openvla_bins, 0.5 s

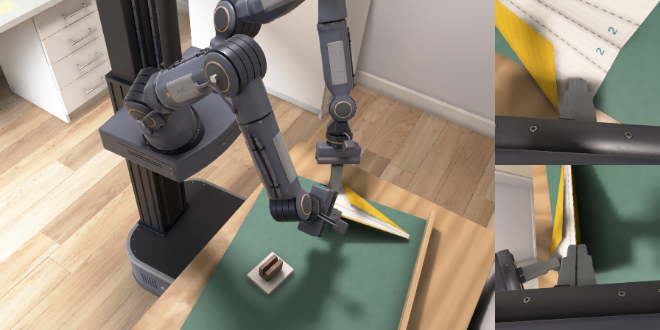R 215 120 1194, 56 16 81, -33 94 4, 0. L 237 58 1322, -1 93 36, -100 0 -1, 0. Base. Camera 1039, 1 -68 -74

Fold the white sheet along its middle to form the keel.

136 108 147 116 143 146 0 128 128 128 128 128 128 0 128 128 128
